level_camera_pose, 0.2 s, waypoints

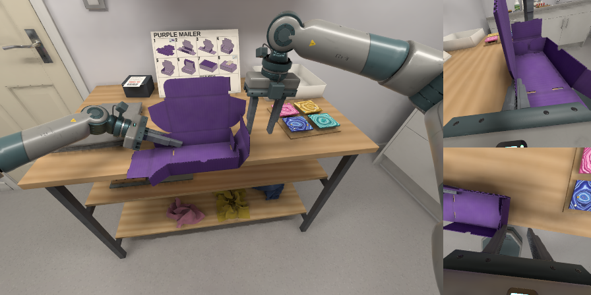R 116 348 464, -8 100 -1, 99 8 14, 56. L -154 443 510, 88 46 12, 13 1 -99, 3. Base. Camera 462, 0 67 74, 100 0 0
R529587366492600499599508514056 L462611378588546512513501401003 B500500500

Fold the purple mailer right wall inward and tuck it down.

R520585368500600500599500513056 L462612377588545511513500401000
